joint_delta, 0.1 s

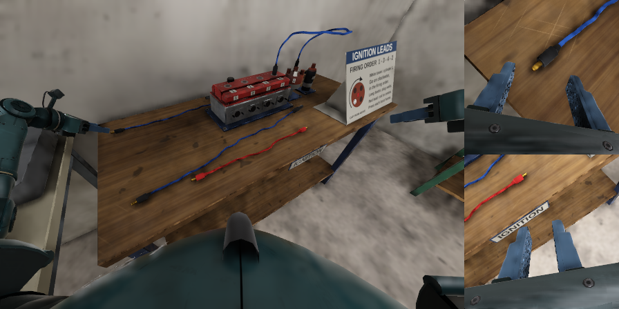R joints 104 95 -83 123 85 -66 21, 442 -394 226, 69 11 -71, 16 -99 1, 25. L joints 41 52 -4 56 73 -72 -47, 590 552 57, 65 -25 -72, -37 -93 -1, 59. Torso joints 305. Base. Head 2 47. Camera 109 3 433, 69 3 -73, 4 -100 0

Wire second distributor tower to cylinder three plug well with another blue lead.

L531477481469483511493503 B500500500 E500500
